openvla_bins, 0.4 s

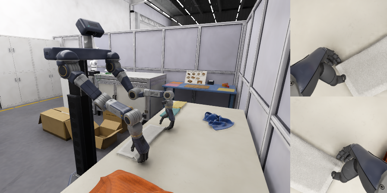R -43 309 842, -40 72 56, 79 58 -19, 44, tips 15 17 124, 21 76 126, 4 76 125, -13 77 122, -27 79 109. L 143 222 1179, -53 78 33, -71 -62 33, 44, tips 15 -17 124, 21 -76 125, 4 -76 125, -13 -77 121, -27 -78 109. Base. Camera 1346, 1 -97 -25

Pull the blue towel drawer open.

129 128 127 128 128 128 118 128 128 128 128 128 128 128 128 128 128 128 128 128 128 128 129 128 127 128 128 128 116 128 128 128 128 128 128 128 128 128 128 128 128 128 128 128 128 128 128
